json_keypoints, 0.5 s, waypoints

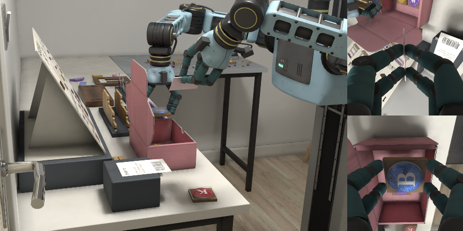R 506 -72 119, -1 -1 -100, -100 0 1, 53, tips 19 -35 131, 19 34 131, -19 34 131, -19 -35 131. L 512 218 281, 29 -61 -73, 0 77 -64, 0, tips 19 5 131, 19 -8 131, -19 -6 130, -19 7 130. Base. Camera 852 1167 508, -29 -91 -30, -96 29 3
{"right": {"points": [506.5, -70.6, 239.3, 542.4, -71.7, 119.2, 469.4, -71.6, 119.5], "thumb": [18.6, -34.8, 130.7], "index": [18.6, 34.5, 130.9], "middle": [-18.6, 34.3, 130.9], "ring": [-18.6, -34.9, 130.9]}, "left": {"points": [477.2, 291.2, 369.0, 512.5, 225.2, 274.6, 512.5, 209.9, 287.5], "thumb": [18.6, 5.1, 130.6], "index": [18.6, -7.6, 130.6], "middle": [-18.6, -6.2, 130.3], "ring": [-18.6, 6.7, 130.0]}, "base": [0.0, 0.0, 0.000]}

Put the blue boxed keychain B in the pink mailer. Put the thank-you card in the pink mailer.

{"right": {"points": [518.0, 0.9, 188.0, 547.3, 0.7, 68.0, 488.8, 0.8, 68.0], "thumb": [18.6, -26.4, 129.8], "index": [18.6, 21.1, 129.0], "middle": [-18.6, 20.4, 129.0], "ring": [-18.6, -21.1, 128.9]}, "left": {"points": [477.3, 291.8, 368.8, 512.5, 225.7, 274.5, 512.6, 210.4, 287.3], "thumb": [18.6, -3.0, 126.8], "index": [18.6, 4.9, 124.9], "middle": [-18.6, 4.7, 124.9], "ring": [-18.6, -4.3, 124.6]}, "base": [0.1, -0.1, 0.000]}
